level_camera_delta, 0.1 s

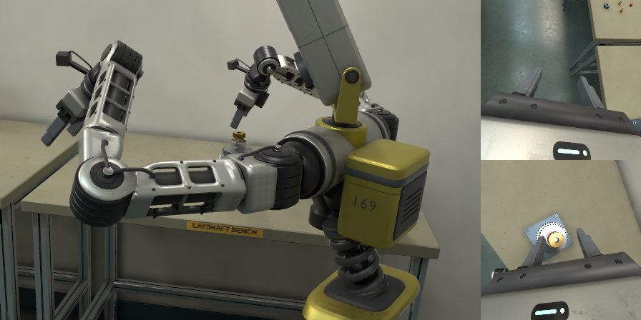R 29 409 1569, -27 87 42, 37 -31 88, 60. L -327 340 1079, -60 76 23, 36 0 93, 70. Base. Camera 635, 2 32 95, 100 -8 0

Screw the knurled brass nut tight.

R500505501502474484500 L500500500 B500500500
